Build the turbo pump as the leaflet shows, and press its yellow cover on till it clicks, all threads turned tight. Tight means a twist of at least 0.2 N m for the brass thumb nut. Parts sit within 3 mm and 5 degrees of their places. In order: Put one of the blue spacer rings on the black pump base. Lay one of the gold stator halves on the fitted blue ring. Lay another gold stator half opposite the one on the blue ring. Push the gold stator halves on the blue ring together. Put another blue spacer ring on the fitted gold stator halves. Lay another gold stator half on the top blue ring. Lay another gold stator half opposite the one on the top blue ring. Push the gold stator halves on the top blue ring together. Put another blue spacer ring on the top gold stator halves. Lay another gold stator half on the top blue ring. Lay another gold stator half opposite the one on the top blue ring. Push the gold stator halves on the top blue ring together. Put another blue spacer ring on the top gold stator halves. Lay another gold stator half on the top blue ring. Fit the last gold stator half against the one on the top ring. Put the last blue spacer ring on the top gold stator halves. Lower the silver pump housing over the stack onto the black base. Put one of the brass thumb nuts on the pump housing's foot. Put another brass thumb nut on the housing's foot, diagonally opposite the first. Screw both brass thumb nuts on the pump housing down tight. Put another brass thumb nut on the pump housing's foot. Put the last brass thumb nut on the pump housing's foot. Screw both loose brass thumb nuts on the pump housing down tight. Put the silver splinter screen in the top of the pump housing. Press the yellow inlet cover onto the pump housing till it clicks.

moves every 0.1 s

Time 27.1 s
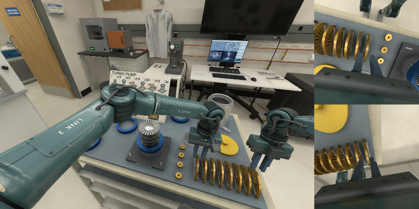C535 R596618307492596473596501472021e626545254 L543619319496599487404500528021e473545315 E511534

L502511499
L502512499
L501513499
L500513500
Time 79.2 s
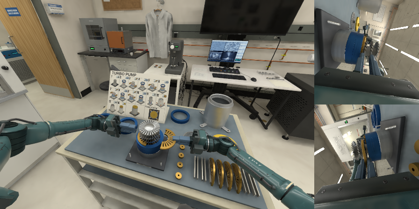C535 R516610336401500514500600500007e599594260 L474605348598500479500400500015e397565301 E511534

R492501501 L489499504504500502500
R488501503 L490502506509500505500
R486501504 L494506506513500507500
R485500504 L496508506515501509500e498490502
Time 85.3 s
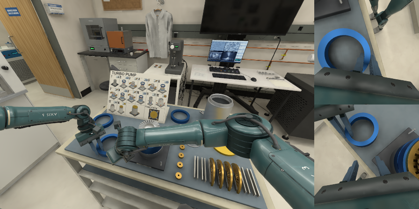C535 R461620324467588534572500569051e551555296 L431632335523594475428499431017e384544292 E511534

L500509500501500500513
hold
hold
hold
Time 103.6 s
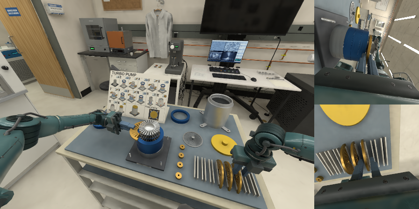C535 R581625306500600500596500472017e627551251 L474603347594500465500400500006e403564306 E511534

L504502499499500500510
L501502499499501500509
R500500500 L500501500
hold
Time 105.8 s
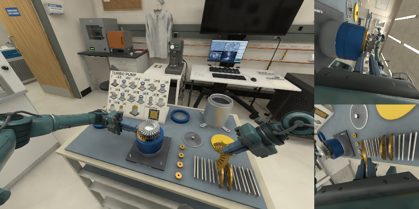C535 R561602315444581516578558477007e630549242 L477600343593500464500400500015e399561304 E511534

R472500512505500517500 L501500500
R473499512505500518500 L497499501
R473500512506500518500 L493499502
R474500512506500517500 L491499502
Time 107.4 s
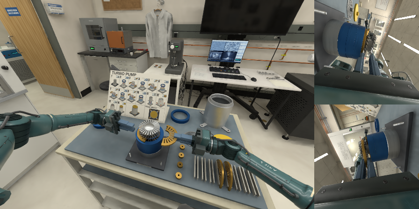C535 R517603334404499527499600500007e607590255 L474599344593500464500400500015e399561304 E511534

hold
R500500500
hold
R500500500
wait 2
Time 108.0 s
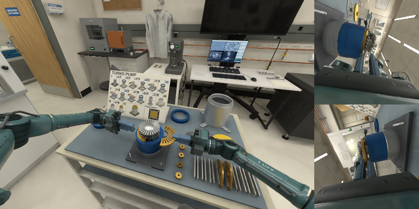C535 R516604334404500527500600500007e607590256 L474599344593500464500400500015e399561304 E511534

R497501501500501500500 L493499503501500501517
R493503503 L485500506503499502500
R488503504 L482504509508499506500
R486501504 L482509512513499509500
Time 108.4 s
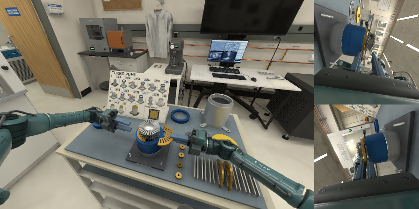C535 R513605335404500528500600500007e605591257 L469600347594506465504400494032e398559303 E511534

R485500505 L482511514515499511500e498488501
R485500505 L482512513515499511500e498489502
R490501503 L482511513514500511500
R496502501499500500510 L481511513514500511500
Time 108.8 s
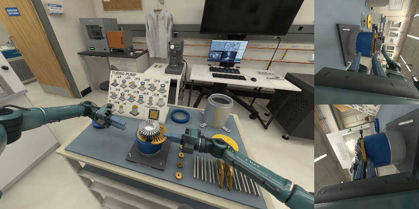C535 R507605337404500528500600500007e601592260 L461605353591529470520406472032e397555304 E511534

R499502500499500500509 L481511514514501511500
L481511514514501512500
L481511514514502512500
R501500500 L481511514514502512500
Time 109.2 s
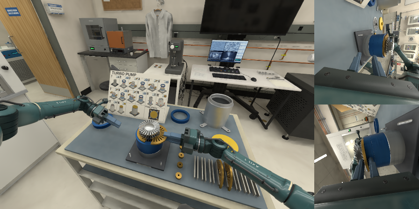C535 R507606337404500528500600499016e601592261 L452610359584550477535419452032e396552304 E511534

R508500498 L481511514514502512500
R514500496 L480511514514502512500
R513499496 L480511513513503512500
R508497497 L480510514513503513500
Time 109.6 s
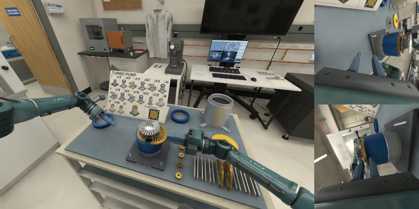C535 R511605336404500528500600499016e603592258 L443615365572568487545439435032e395550303 E511534

R504492499 L480510515513503513500
R501487500 L480510514512504513500
R495491502 L480510514512504513500e501492502
R490497503 L480510514512504513500
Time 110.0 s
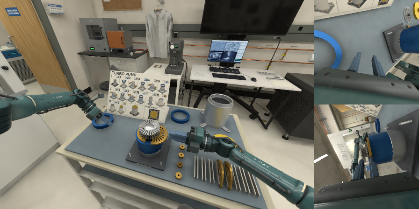C535 R511602336404500528500600499016e605590259 L434620372557582498551463423032e395547303 E511534

R488500504 L480509514512504513500
R486500504 L479509515512505514500
R487500503 L479509514511505514500
R489500503 L481508514510504513500
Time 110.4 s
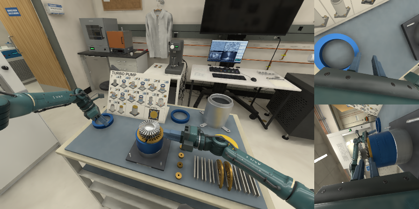C535 R506601337404500528500600499015e601591262 L425624378539591510550488414032e395545304 E511534

L486505510507503509500
L491503506504502506500
R502500499 L495502503502501503500
R505499498
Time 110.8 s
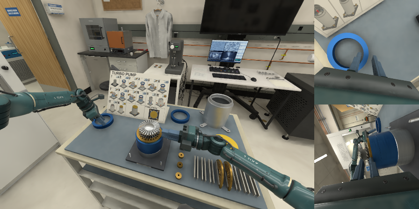C535 R505601337404500528500600499016e601591262 L421626381530594516548500412032e396544304 E511534

R508499498
R508500498
R505500498
hold
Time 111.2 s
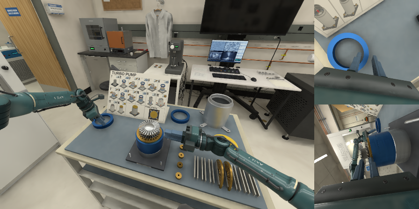C535 R508601337404500528500600499016e603590261 L421626381530594516548500412032e396544304 E511534

hold
hold
hold
R510499497502500499535 L500504500
R521498494504500496500 L500509500
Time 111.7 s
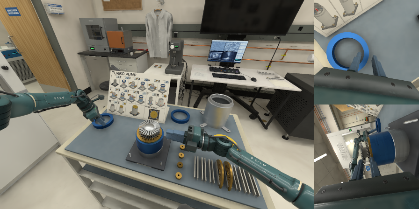C535 R511601335404501528501600501025e604590260 L421627381531594516548500412032e396545304 E511534

R531500489507500489500 L501515500
R534501484512500483500 L500518500
R521501479514499481500 L500515500500500501500
R501499475513498480500 L500510500500500501468
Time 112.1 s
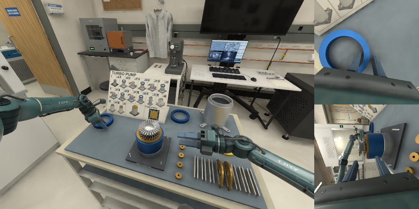C535 R521601328406520529526595519051e616580253 L421633381530594516548500412032e398549305 E511534

R482498472512497481500 L500505500
R470497471512496482500
R472496476509497486500 L500500500
R480497482506497490500e498464522
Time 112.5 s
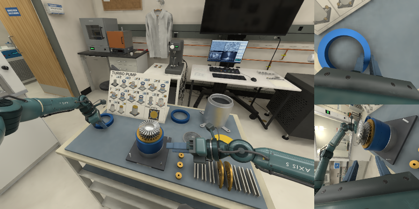C535 R511599317412537530546582534051e620564259 L421634381530594516548500412017e398549305 E511534

R484499485505497491500e495469520
R484499485505497492500e493475518
R482498484505496492500e492490514
R475499481507495487500e485509516
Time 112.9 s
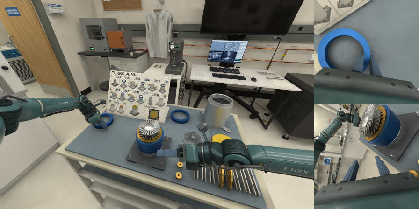C535 R503599310416547528555571544051e617554267 L421634381530594516548500412017e398549305 E511534

R466500480509494482500 L500499500
R463501487511493481500 L500492500
R462504494511492481500 L500484499501501500500
R464509504510491481500e450484540 L502481487501507501500
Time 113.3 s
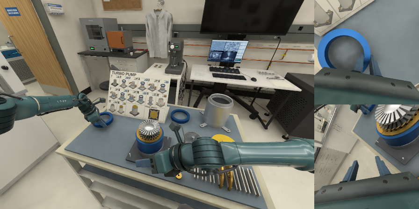C535 R486600305429565528565546560051e602558281 L421630380530594516546500411017e397547304 E511534

R464513511509489481500e444476537 L504482472500514502500
R464517519508489481500e440475531 L507489458499522503500
R464520526508488481500 L509497448499528503500
R468525526507487481500 L510500444499529502500
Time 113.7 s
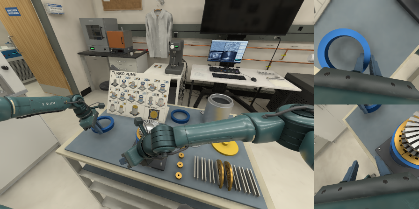C535 R470608315446580526562518576051e577547295 L424627360530595504512501401017e387542296 E511534

R473531522507487481500 L510499443499530500500
R481530515505490485500 L510499442499531499500
R489525509503493490500 L510500443499530499500
R495515504502496495500 L511500446499528498500
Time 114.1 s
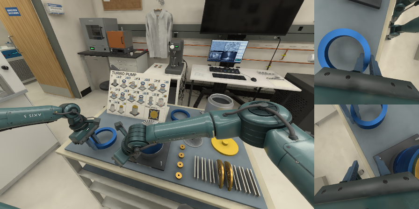C535 R463620321460588524552501585051e557547297 L429626336529595490468500405017e378542284 E511534

L510502450498526497500
R500500500500500500500 L506509466499518497500
L502515486499508498500
L500516497
